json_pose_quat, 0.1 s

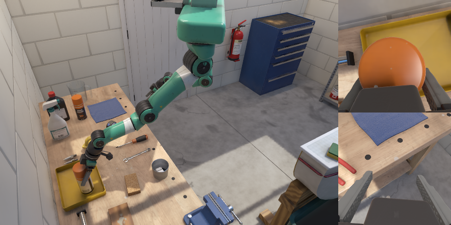R 352 -199 98, 66 0 -75, 0 -100 0, 80. L 487 495 105, 40 24 -88, 52 -86 0, 66. Base. Camera -31 1106 1038, 13 -78 -62, -99 -17 0
{"right": {"position": [0.352, -0.199, 0.098], "rotation": [0.001, 0.937, 0.002, 0.350], "gripper": 0.080}, "left": {"position": [0.487, 0.495, 0.105], "rotation": [0.066, -0.935, -0.260, -0.234], "gripper": 0.066}, "base": [0.000, 0.000, 0.000]}

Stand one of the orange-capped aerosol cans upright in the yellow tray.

{"right": {"position": [0.352, -0.199, 0.099]}, "left": {"position": [0.487, 0.495, 0.104], "gripper": 0.080}}
